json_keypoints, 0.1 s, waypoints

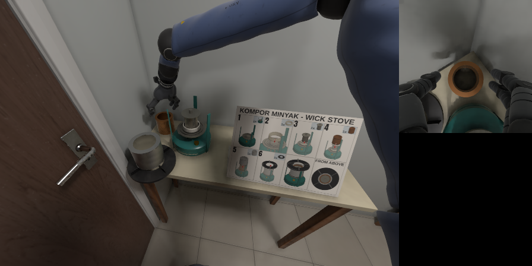R 765 295 146, 29 35 -89, 77 -64 -1, 109, tips 0 -66 176, 15 65 178, -15 66 178. Base. Head 8 40. Camera 140 10 535, 75 10 -65, 13 -99 0
{"arm": {"points": [730.4, 253.1, 252.8, 715.3, 336.8, 146.3, 814.4, 254.0, 145.5], "thumb": [0.0, -66.4, 176.3], "index": [15.2, 65.1, 177.8], "middle": [-15.2, 65.5, 178.3]}, "base": [0.0, 0.0, 0.000], "head": [0.134, 0.700]}

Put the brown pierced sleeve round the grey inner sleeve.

{"arm": {"points": [731.0, 253.9, 213.3, 715.2, 337.2, 106.4, 814.5, 253.7, 105.4], "thumb": [0.0, -66.7, 176.3], "index": [15.2, 65.4, 177.8], "middle": [-15.2, 65.9, 178.2]}, "head": [0.126, 0.701]}
